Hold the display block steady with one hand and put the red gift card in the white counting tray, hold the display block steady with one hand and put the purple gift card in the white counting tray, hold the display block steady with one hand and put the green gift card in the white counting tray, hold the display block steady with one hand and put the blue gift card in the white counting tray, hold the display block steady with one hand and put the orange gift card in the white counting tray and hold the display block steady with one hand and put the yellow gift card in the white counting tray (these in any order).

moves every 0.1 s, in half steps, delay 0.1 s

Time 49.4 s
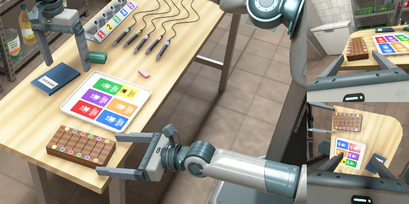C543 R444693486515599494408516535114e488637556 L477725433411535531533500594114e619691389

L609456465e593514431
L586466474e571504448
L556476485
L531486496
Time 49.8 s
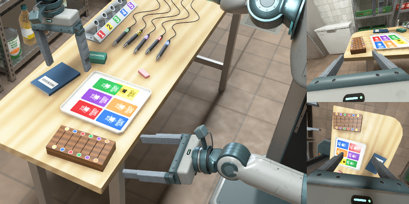C543 R444693486514599494408516535114e488637556 L495718427411535530532500595114e635695377

hold
hold
L504498500
hold
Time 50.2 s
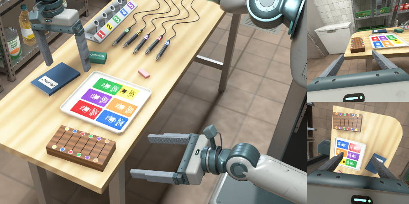C543 R444693486514599494408516535114e488637556 L499717426411534531533500594114e638695375

hold
hold
L502498500
L500500500
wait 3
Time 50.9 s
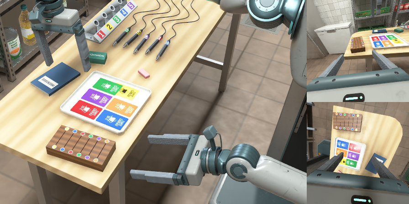C543 R444693486514599494408516535114e488637556 L498717426411535531533500594114e638695375

hold
hold
hold
hold
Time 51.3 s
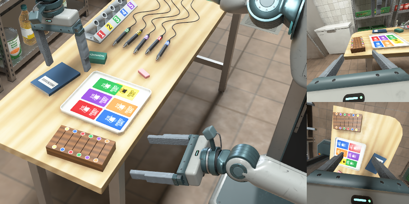C543 R444693486514599494408516535114e488637556 L498717426411534531533500594114e638695375

hold
hold
hold
hold
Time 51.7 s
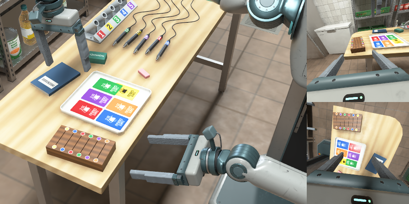C543 R444693486514599494408516535114e488637556 L498717426411534531533500594114e638695375

done
